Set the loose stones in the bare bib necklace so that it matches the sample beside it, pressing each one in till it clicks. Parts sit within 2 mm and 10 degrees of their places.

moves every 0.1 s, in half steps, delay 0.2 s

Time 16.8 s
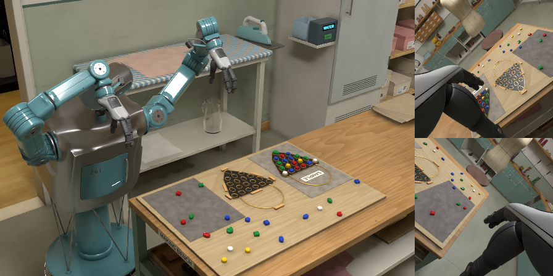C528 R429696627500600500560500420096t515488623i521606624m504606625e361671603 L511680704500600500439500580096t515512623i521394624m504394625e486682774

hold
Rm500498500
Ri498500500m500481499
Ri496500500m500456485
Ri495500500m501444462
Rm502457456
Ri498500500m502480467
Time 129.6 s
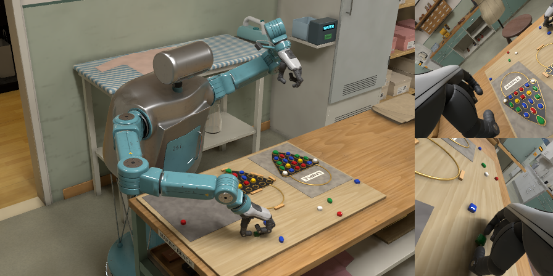C528 R538753573500600500598500520015t517525606i517566608m506544574e445702578 L576682708500600499435500576021t516478607i517428608m506456574e569682780

Rt500503500i500495500
Rt500504500i500495500
Ri501495500
Rt501504500i501495500
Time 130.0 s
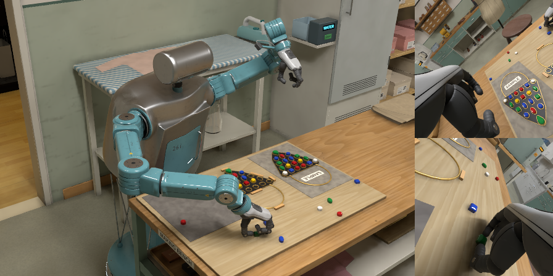C528 R538753573500600500598500520009t517529606i518561608m506544574e445703579 L576682708500600499435500576021t516478607i517428608m506456574e569682780

Rt500500499i500499499
Rt500502498i500497497m500500498
R500492500t501505497i501495496m501500497
R500472500
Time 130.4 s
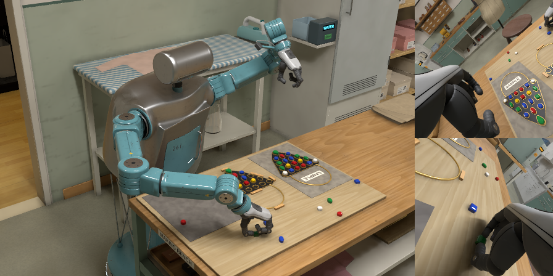C528 R538753573500600500598500520006t517530606i518558608m506544574e445703579 L576682708500600499435500576021t516478607i517428608m506456574e569682780

R495462515500508500500t500505498i501493497m500500497
R489466538500520500500i501493497m500500497e472468496
R483478566500532500500m500500497e466462496
R476484591500542500500m500500497
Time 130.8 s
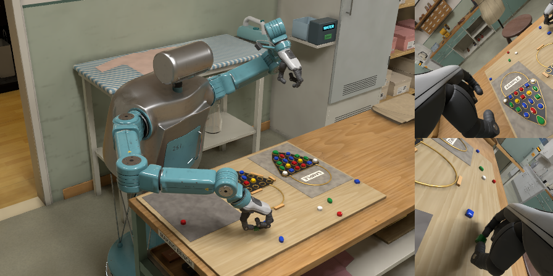C528 R537748575500600500599500516005t519532607i518559608m506544570e444701578 L576682708500600499435500576021t516478607i517428608m506456574e569682780

R473492605501548501500
R472496610501550501500m500500497
R472500610503552500500
R473500611501554499500m500500497
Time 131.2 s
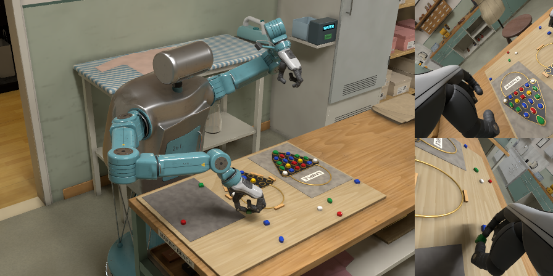C528 R532745594499600499599501486005t518532607i518559608m506544567e438693578 L576682708500600499435500576021t516478607i517428608m506456574e569682780

R475500610501554499500
R475500610500554500500e597476529
R472502607501552501500m500501499e609470545
R472504607501550501500
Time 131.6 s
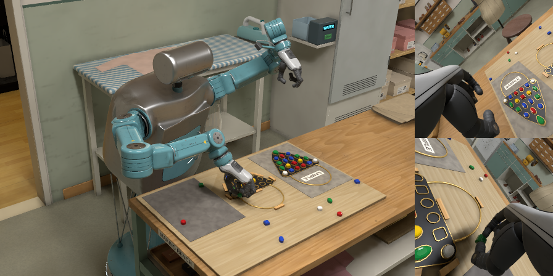C528 R526745617500600500587500450005t518532607i518559608m506544564e447690580 L576682708500600499435500576021t516478607i517428608m506456574e569682780

R475508598500546500500
R480514583500540500500e597482570
R486520555501530501500e565470560
R494526525e532474536
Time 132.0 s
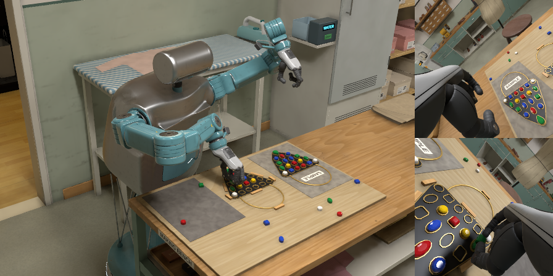C528 R521746639500600499565500424005t518532607i518559608m506545563e471686591 L576682708500600499435500576021t516478607i517428608m506456574e569682780

R497524506e511486517
Re500492503
R500504500500500500500
hold
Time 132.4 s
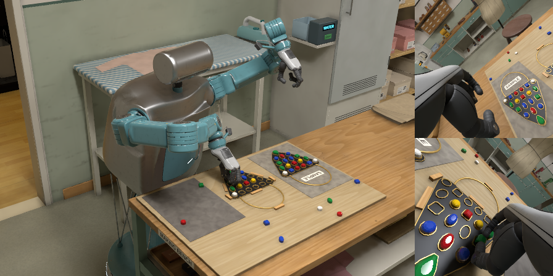C528 R519751644500600500557500418005t518532607i518559608m506545563e480681600 L576682708500600499435500576021t516478607i517428608m506456574e569682780

R500500500
hold
R500502500500492500500
R500504500500486500500
R500508500
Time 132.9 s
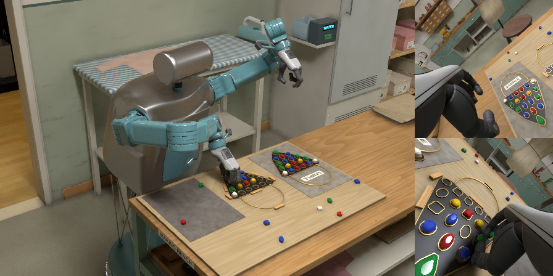C528 R519751644500600500557500418005t518532607i518559608m506545563e480681600 L576682708500600499435500576021t516478607i517428608m506456574e569682780

R500512500
hold
R500508500
hold
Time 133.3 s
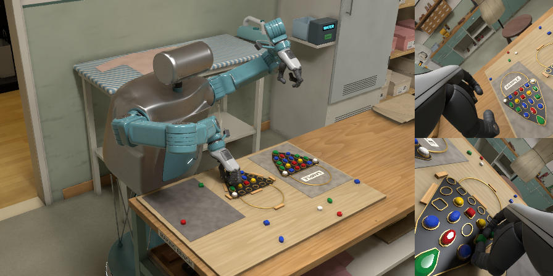C528 R519752644500600500562500421005t518532606i518560608m506545563e479682599 L576682708500600499435500576021t516478607i517428608m506456574e569682780

hold
R500502500t500502499i501496498
R500500500t500500501i500499500
R500498500t500499500i500501500
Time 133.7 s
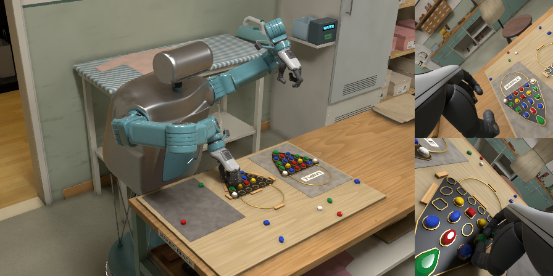C528 R519752644500600500562500421005t518532606i518560608m506545563e479682599 L576682708500600499435500576021t516478607i517428608m506456574e569682780

R500496500t500498500i500502500
R500488500t500497501i500503500
R503478497t500497500i500503500
R513484485t500499500i499503500m500499504
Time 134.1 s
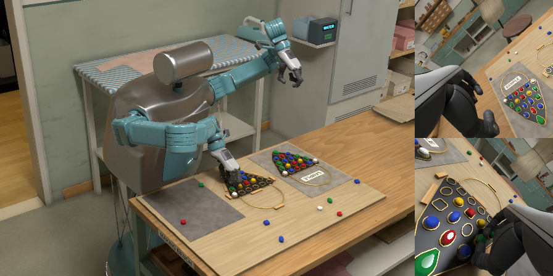C528 R519752644500600500562500421007t518531607i518561609m506545563e479681599 L576682708500600499435500576021t516478607i517428608m506456574e569682780

R522500474t500500499m500500506
R516528485i500501499m500500506
R504546502m500500506e514522503
R498540507m500499505
